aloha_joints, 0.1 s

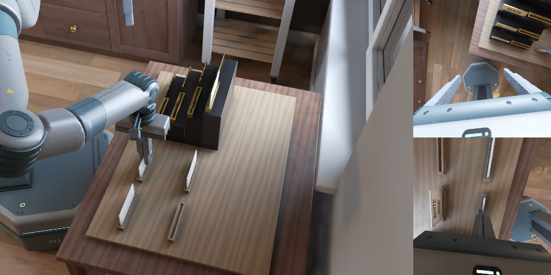R joints 63 85 -87 130 -108 73 -18, 375 -451 54, 0 0 -100, -91 41 0, 1. L joints 110 6 -95 122 -74 77 -66, 375 -65 275, 0 0 -100, 0 -100 0, 128. Torso joints 659. Camera 342 -1225 1047, 16 63 -76, 98 -19 5
[1.923, 0.107, -1.655, 2.132, -1.294, 1.350, -1.161, 1.00, 1.092, 1.479, -1.523, 2.262, -1.887, 1.272, -0.314, 0.01, 0.659]

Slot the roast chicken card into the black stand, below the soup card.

[1.923, 0.107, -1.655, 2.132, -1.295, 1.350, -1.160, 1.00, 1.118, 1.493, -1.497, 2.281, -1.851, 1.310, -0.319, 0.00, 0.659]
